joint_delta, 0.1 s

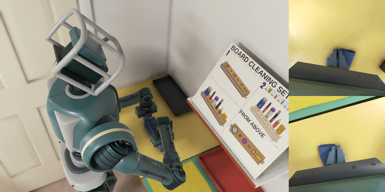R joints 43 14 -81 88 45 -85 -18, 362 -10 796, 0 -1 -100, -100 -1 0, 5. L joints 1 5 -11 102 5 -102 -79, 367 192 796, 0 -1 -100, 100 -1 0, 5. Torso joints 491. Base. Camera -68 -767 2078, 28 64 -72, 91 -41 -1

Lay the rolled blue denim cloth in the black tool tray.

R501498500494502497498499 L503500499491498502501498 T499 B500500500
